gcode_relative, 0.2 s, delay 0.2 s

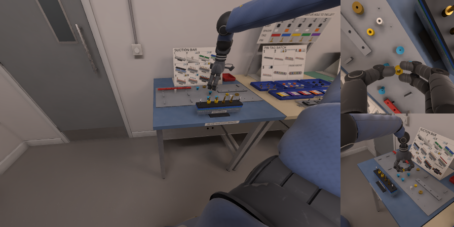R 626 -640 72, 0 -1 -100, -49 87 -1, 7, tips 0 -16 158, 15 14 160, -15 14 160. Base. Camera 130 -47 428, 69 -36 -63, -47 -88 0

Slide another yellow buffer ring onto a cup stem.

G91 G1 X-28.0 Y12.2 Z13.4 A0.2 B-0.1 C7.8 S0.0
